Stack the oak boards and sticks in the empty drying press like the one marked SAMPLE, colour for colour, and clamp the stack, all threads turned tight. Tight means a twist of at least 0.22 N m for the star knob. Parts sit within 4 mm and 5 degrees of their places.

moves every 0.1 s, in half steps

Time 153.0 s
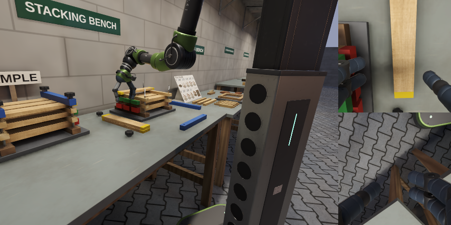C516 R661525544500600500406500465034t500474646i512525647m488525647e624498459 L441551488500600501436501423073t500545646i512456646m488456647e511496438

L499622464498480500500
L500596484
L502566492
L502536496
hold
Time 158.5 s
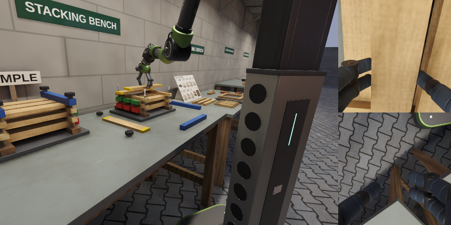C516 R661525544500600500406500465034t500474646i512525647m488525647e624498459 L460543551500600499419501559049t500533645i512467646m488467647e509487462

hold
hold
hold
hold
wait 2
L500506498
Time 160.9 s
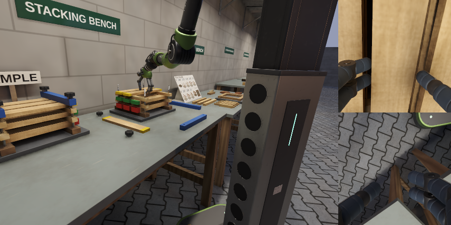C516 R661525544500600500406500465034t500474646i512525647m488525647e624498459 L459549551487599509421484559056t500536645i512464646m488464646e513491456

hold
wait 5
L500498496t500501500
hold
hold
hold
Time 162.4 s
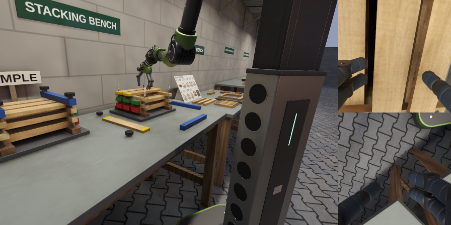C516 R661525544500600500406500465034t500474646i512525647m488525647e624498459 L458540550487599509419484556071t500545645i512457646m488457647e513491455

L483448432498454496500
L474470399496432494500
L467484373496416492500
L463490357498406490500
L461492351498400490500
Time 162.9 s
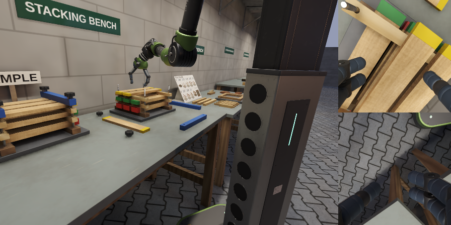C516 R661525544500600500406500465034t500474646i512525647m488525647e624498459 L453534527490599501401490507073t500545646i512456646m488456646e514493449

L459492347500398490500
L459494347500396490500
L461508349502398490500
L463528353502402492500
L467568369502414492500
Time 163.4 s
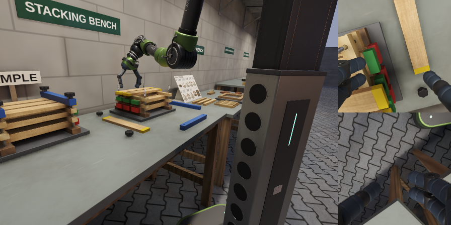C516 R661525544500600500406500465034t500474646i512525647m488525647e624498459 L445536496497600499421497439073t500545646i512456646m488456646e512495441

L472606389502428494500
L480640420502446496500
L487654446502464498500
L495650468500478500500
L498634482
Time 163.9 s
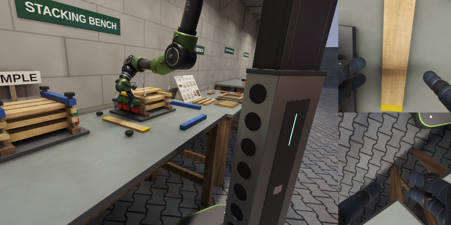C516 R661525544500600500406500465034t500474646i512525647m488525647e624498459 L441565482500600500444500417073t500545646i512456646m488456646e511496436

L500602490
L500568494
L502536496502500500500
hold
hold
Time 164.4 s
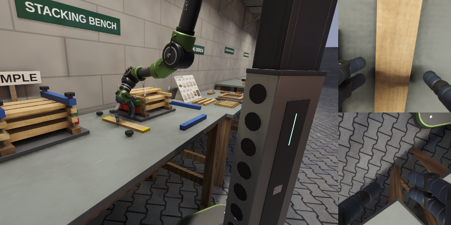C516 R661525544500600500406500465034t500474646i512525647m488525647e624498459 L441577481500600500445500416073t500545646i512456646m488456646e509495438

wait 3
L500498500
hold
L500498500
hold
hold
L502506500
L502516502
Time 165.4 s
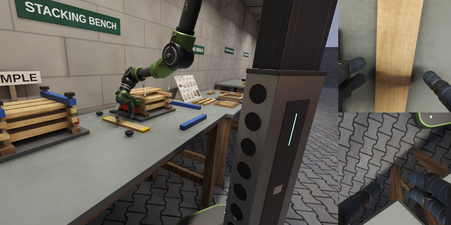C516 R661525544500600500406500465034t500474646i512525647m488525647e624498459 L441578482500600500445500416073t500545646i512456646m488456646e509495438

L502528502
L500536502t500496500i500504500m500504500
L500536500t500495500i500505500m500505500
L500530498t500495500i500505500m500505500
Lt500495500i500505500m500505500
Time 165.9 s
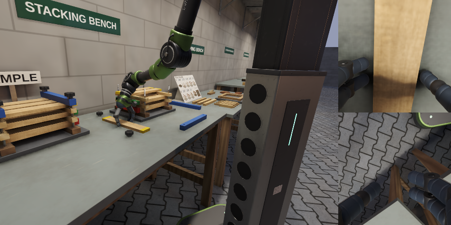C516 R661525544500600500406500465034t500474646i512525647m488525647e624498459 L441585482500600500445500417063t500541646i512461646m488460647e507494441

L502506498500498502500t500495500i500505500m500505500
Lt500495500i500505500m500505500
Lt500495500i500505500m500505500
Lt500499500i500505500m500505500
Lt500501500i500505500m500505500
Li500500501m500505500
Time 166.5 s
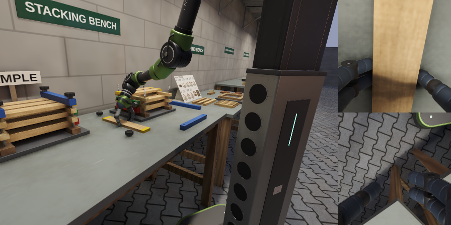C516 R661525544500600500406500465034t500474646i512525647m488525647e624498459 L441585482500600500446500416054t500537646i512466646m488466647e507494441

Li500499500m500505500
Lt500495499i500503500m500502500
Lt500485497i500510498m500508498
L500494498t500478495i500516497m500514497
L500484498t500478494i500517496m500517496
L500458498t500478494i500519496m500519496
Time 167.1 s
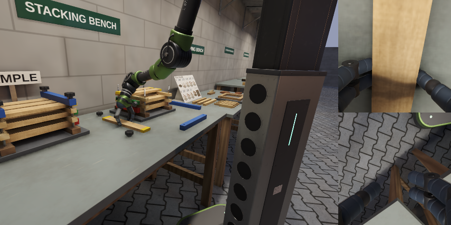C516 R661525544500600500406500465034t500474646i512525647m488525647e624498459 L441584482500600500446500416049t500534645i512467646m488467646e507494441

L500426500500502500500
L504392502500504500500
L506366506500506500500
L510350514500512500500
L516344522500520500500
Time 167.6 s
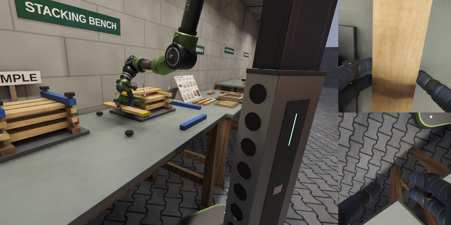C516 R661525544500600500406500465034t500474646i512525647m488525647e624498459 L442559484499600500442500419049t500534645i512467646m488467647e512496436

L523350536500530500500
L533360551500542498500
L541384567500554498500
L548414581500566498500
L554446589500574500500
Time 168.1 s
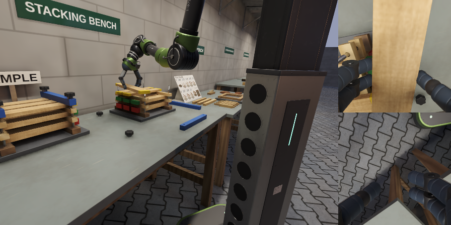C516 R661525544500600500406500465034t500474646i512525647m488525647e624498459 L448536495500600500420500440049t500534645i512467646m488467647e514496438

L558468593500576500500
L558482593500578500500
L558488593502578500500
L556490595502578498500
L556488595502578498500
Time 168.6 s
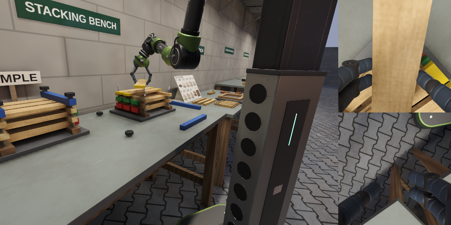C516 R661525544500600500406500465034t500474646i512525647m488525647e624498459 L461531517500600500400500498049t500534645i512467646m488467647e516495442

L556488595502578498500
L558490593502578500500
L554500589502574500500
L548518579502566500500
L537544561502550498500
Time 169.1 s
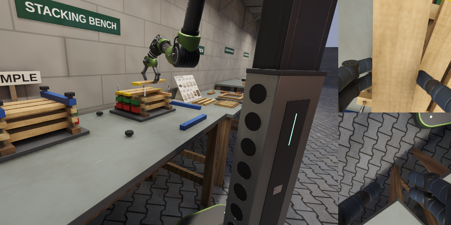C516 R661525544500600500406500465034t500474646i512525647m488525647e624498459 L472532536500600499413501549049t500534645i512467646m488467647e517494448

L525570541502534498500
L514578520502520498500
L506568506
L502544498
L500522496
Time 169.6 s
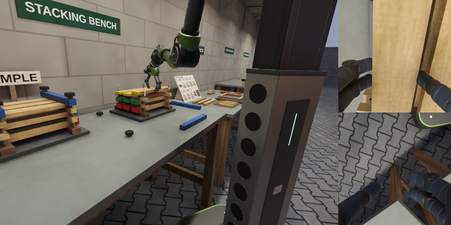C516 R661525544500600500406500465034t500474646i512525647m488525647e624498459 L475545540501600500420501560049t500534645i512467646m488467647e517494449

hold
hold
hold
L498506498
L496514496498500500500
L498520496
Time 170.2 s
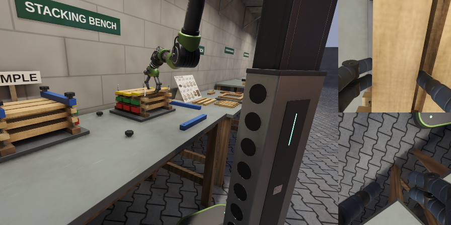C516 R661525544500600500406500465034t500474646i512525647m488525647e624498459 L475547540501600500420501559049t500534645i512467646m488467647e517494448

L498522496t500484497i500515497m500514497
L500516498t500495499i500505499m500505499
Lt500501500i500499500m500499500
Lt500502500i500498500m500498500
Lt500502500i500497500m500497500
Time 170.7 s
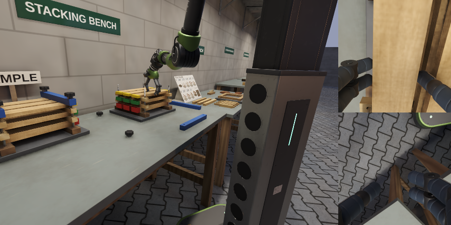C516 R661525544500600500406500465034t500474646i512525647m488525647e624498459 L474550540501600499420501559054t500537645i512465647m488465647e517494449

hold
L500500498500500502500
L502498498504500506500
L502494496508500510500
L502490496514500516500
L500490498516500522500
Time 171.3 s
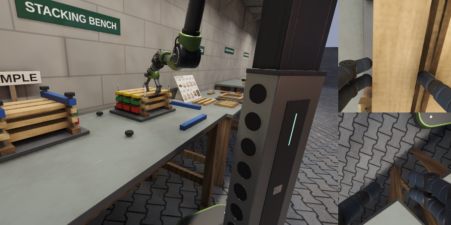C516 R661525544500600500406500465034t500474646i512525647m488525647e624498459 L474550540497600501420497559056t500537645i512464646m488464647e518495446

L498492500514500520500
L498494500510500514500
hold
L498498500
hold
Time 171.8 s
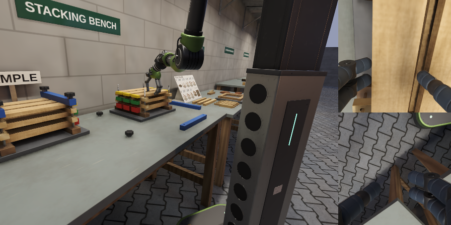C516 R661525544500600500406500465034t500474646i512525647m488525647e624498459 L474549540487599509421484559057t500537645i512464647m488464647e520496442

hold
hold
L500486498
L502470496t500496500i500504500m500504500
L506448494t500497500i500503500m500503500
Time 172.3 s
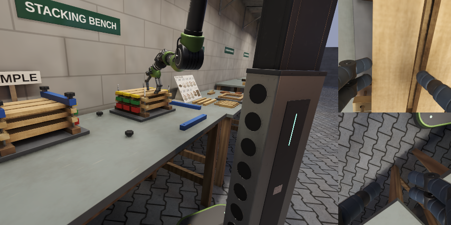C516 R661525544500600500406500465034t500474646i512525647m488525647e624498459 L474546541487599509421484559054t500535645i512465647m488465647e520496442

L516434488t500490499i500508499m500508499
L539448475498500498500t500482496i500514497m500514497
L563474459498500496500t500500501i500501500m500501500
L591510440496498494500
L614532428496498494500
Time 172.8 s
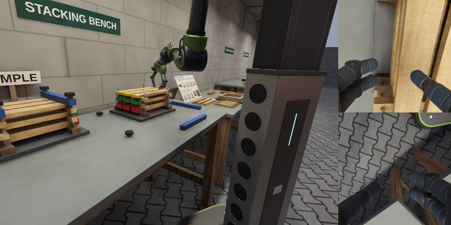C516 R661525544500600500406500465034t500474646i512525647m488525647e624498459 L485540534489599508420486558044t500531645i512470646m488470646e523497436

L628546419494500492500
L632552415494500492500
L634554413494500492500
L634554413494500492500
L636554413494500490500
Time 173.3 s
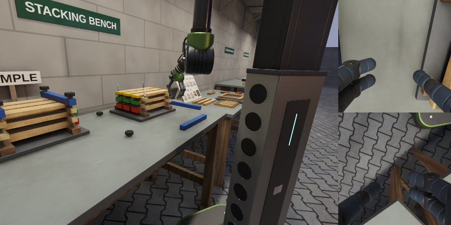C516 R661525544500600500406500465034t500474646i512525647m488525647e624498459 L514551516493600504419492559047t500532646i512468646m488468646e527498419

L634554415494500490500
L630556417494500490500
L622560422494500492500
L595574438494500494500
L565584457
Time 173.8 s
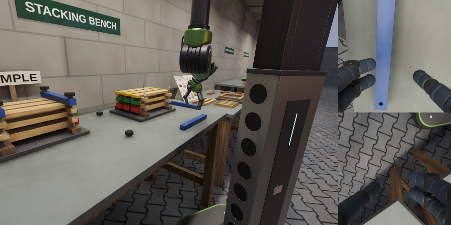C516 R661525544500600500406500465034t500474646i512525647m488525647e624498459 L538564501498600501419498559047t500532646i512468646m488468646e523498410

L535578475498498496500
L514558488
L504534496
hold
hold
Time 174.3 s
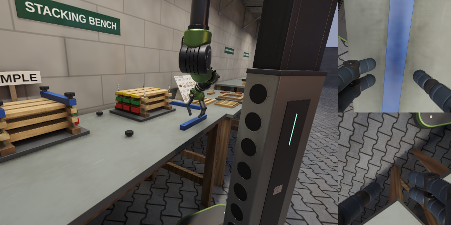C516 R661525544500600500406500465034t500474646i512525647m488525647e624498459 L541574499500600500419500558047t500532646i512468646m488468646e523498411

hold
hold
L500508498
L500520498500502500500
L500534498
L500544498t500495499i500504500m500504500
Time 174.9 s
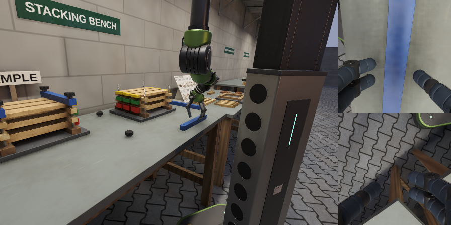C516 R661525544500600500406500465034t500474646i512525647m488525647e624498459 L541578499500600500419500559047t500532646i512468646m488468646e523498412

L500542498i500505500m500505500
L500536498t500495500
Lt500496500i500504500m500505500
L500510498t500496500i500504500m500505500
Lt500495500i500504500
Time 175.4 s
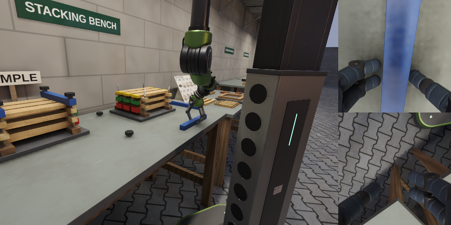C516 R661525544500600500406500465034t500474646i512525647m488525647e624498459 L541583499500600500419500559033t500525645i512475646m488476646e524498414

Lt500496500i500504500m500504500
Lt500499500i500504500m500504500
Lt500501500i500504500m500504500
Lt500499500i500499500m500501500
Lt500490497i500504498m500505498
Lt500482493i500511496m500510496
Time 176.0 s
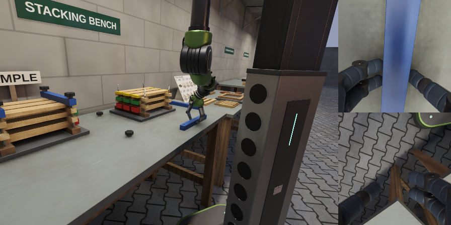C516 R661525544500600500406500465034t500474646i512525647m488525647e624498459 L541583499500600500419500559027t500523645i512478646m488479646e524498414

Lt500478491i500516495m500515495
L500492498t500481492m500516495
L500478498i500516495
L500454498t500482493m500516494
L496422500500498500500
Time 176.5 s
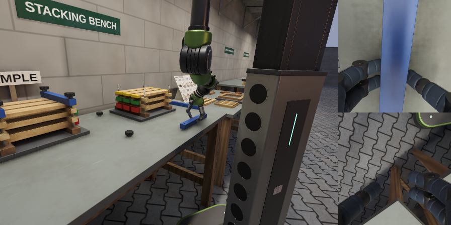C516 R661525544500600500406500465034t500474646i512525647m488525647e624498459 L541581499500600500419500559024t500520644i512479646m488479646e524498413

L484392504500492500500
L468366511500484500500
L442364519498472500500
L415376530498460498500
L391400538498450498500
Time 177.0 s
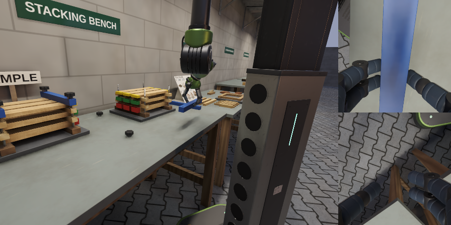C516 R661525544500600500406500465034t500474646i512525647m488525647e624498459 L533556502500600500412501547024t500520644i512479646m488479646e524498411

L375424543500442500500
L365440547500438502500
L361448549500434502500
L359450549500434502500
L359450549500434500500
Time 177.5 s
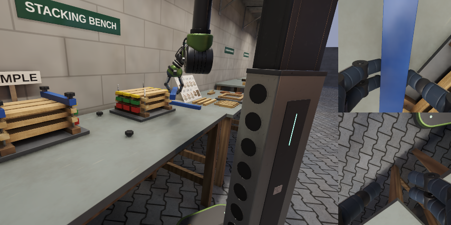C516 R661525544500600500406500465034t500474646i512525647m488525647e624498459 L506542512502600500400502505024t500520644i512479646m488479646e527498426

L359452549500434500500
L359450549500434500500
L359450547502434502500
L361450547506436504500
L363450545514436506500
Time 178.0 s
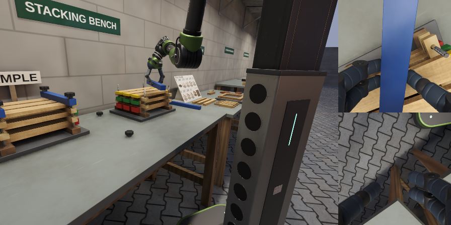C516 R661525544500600500406500465034t500474646i512525647m488525647e624498459 L477532522502600502409502459024t500520644i512479646m488479646e518494448

L367452543522438508500
L375456539520442508500
L389462536510448504500
L407482530496456496500
L431512525484468488500
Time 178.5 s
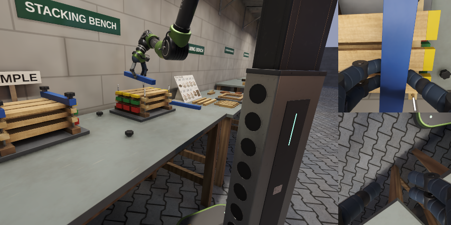C516 R661525544500600500406500465034t500474646i512525647m488525647e624498459 L451525531496599510433505426024t500520644i512479646m488479646e505485464

L456534515482480488500
L478542508488490492500
L492532500
L500518498
hold
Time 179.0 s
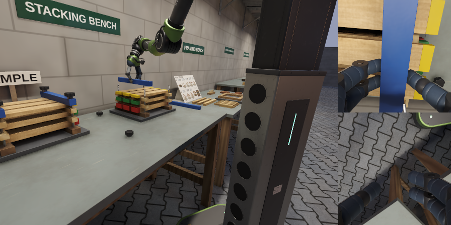C516 R661525544500600500406500465034t500474646i512525647m488525647e624498459 L445532533501600502440502420024t500520644i512479646m488479646e498478471

hold
L502498498
hold
L500498496
L494498488
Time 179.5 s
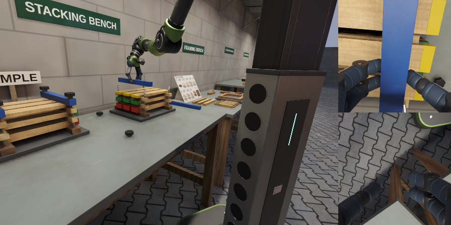C516 R661525544500600500406500465034t500474646i512525647m488525647e624498459 L446532533501600502440502420024t500520644i512479646m488479646e498478471

L486498476500500498500
L477502466t500483494i500517494m500517494
L473508461
L479516470500498498500
L488522482
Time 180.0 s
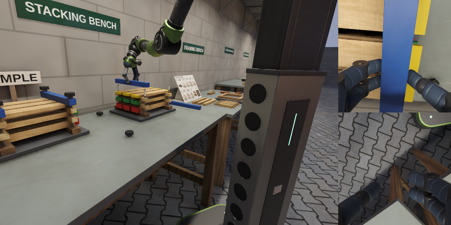C516 R661525544500600500406500465034t500474646i512525647m488525647e624498459 L441534528503600502440503420024t500521644i512479646m488479646e497480468

L496522492
L500516496
hold
hold
hold
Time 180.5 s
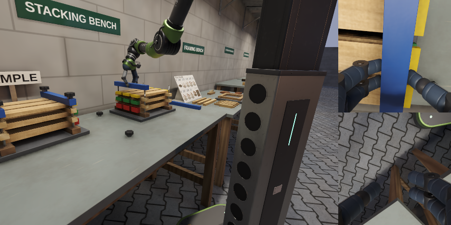C516 R661525544500600500406500465034t500474646i512525647m488525647e624498459 L441537527503600502441503420024t500521644i512479646m488479646e497480467

hold
L500506498
L500516498
L502530498
L502536498
L502534498
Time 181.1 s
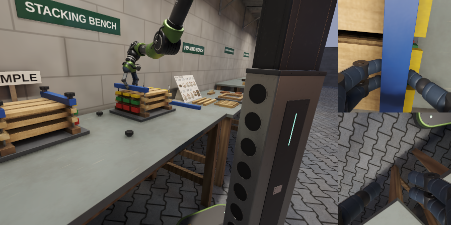C516 R661525544500600500406500465034t500474646i512525647m488525647e624498459 L441542527503600502441503420024t500521644i512479646m488479646e497480467

L500528498t500487496i500512496m500512496
Lt500495499i500504499m500504499
Lt500501500i500499500m500499500
L502500498t500502500i500498500m500498500
Lt500503500i500497500m500497500
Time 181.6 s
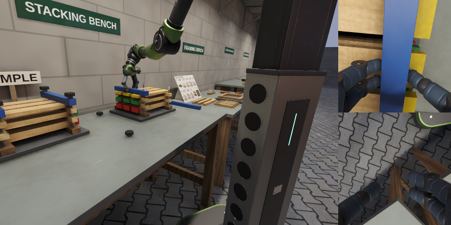C516 R661525544500600500406500465034t500474646i512525647m488525647e624498459 L441545527503600502441503420029t500523645i512477646m488477646e496480468

Lt500503500i500497500m500497500
hold
Lt500502500m500498500
Lt500502500i500499500
Li500499500m500499500
Li500499500m500499500
hold
Lt500501500
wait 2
R508508496t500493500i500507500m500507500 L500484498
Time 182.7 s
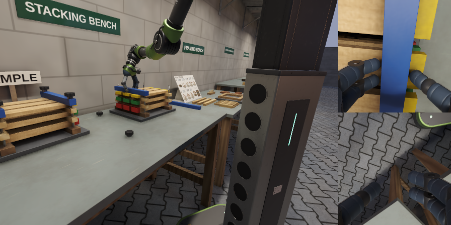C516 R661525544500600500406500465034t500474646i512525647m488525647e624498459 L441545527503600502441503420037t500528645i512474646m488473647e497480468

R518522492500502500500 L500468496
R538544487500506500500 L502442488500502500500
R556566483500510500500 L503424474500504500500
R576590478500512500500 L505426442500508502500
R591608474500514500500 L506442406500512502500
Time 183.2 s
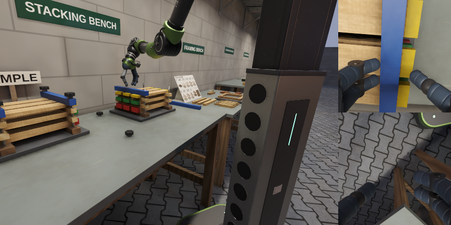C516 R669535542499600500405499469048t500467646i512532647m488532647e623498458 L441534524503600502439503421037t500528645i512474646m488473647e498483464

R599620470500514500500 L509464366498518500500
R601620470502514498500 L509476342498520500500
R593612472502514498500 L512482328498522502500
R581596476502512498500 L512484324498522502500
R560572481500508498500 L512484324498524502500
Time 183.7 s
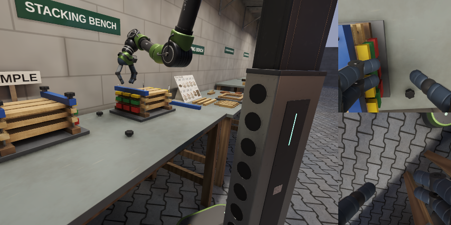C516 R687557537499600500402499478048t500467646i512532647m488532647e622498463 L443529496502600502430502429037t500528645i512474646m488473647e509495441

R540548487500506498500 L512484326498524502500
R522526494 L512486326498524502500
L512486328498522502500
R504502498 L511486340498520502500
L509488360498518502500
